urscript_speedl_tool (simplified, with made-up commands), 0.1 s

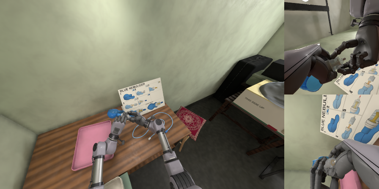R -107 594 383, -91 -37 -20, -33 31 89, 32, tips 13 22 124, 22 69 125, 5 70 126, -12 43 56, -28 40 51. L -132 587 388, 9 2 100, -46 89 2, 23, tips 15 -28 123, 22 -66 125, 5 -66 124, -12 -43 56, -27 -39 52. Base. Head -13 44. Camera 786, 0 70 72, 100 0 0

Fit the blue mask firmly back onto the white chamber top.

right: speedl(in_tool([0.000, 0.000, 0.000, 0.00, 0.00, 0.00]), a=5)
right: rq_move(164)
right: set_thumb([0.000, -0.026, -0.008])
right: set_index([0.000, 0.020, 0.000])
right: set_middle([0.000, 0.023, 0.000])
right: set_ring([0.000, 0.000, 0.000])
right: set_little([0.000, 0.000, 0.000])
left: speedl(in_tool([0.000, 0.000, 0.000, 0.00, 0.00, 0.00]), a=5)
left: rq_move(232)
left: set_thumb([-0.010, 0.079, 0.040])
left: set_index([0.000, -0.030, 0.020])
left: set_middle([0.000, -0.030, 0.020])
left: set_ring([-0.002, -0.010, -0.007])
left: set_little([0.000, 0.000, 0.000])
set_base([0.000, 0.000, 0.00])
set_head([0.00, 0.00])
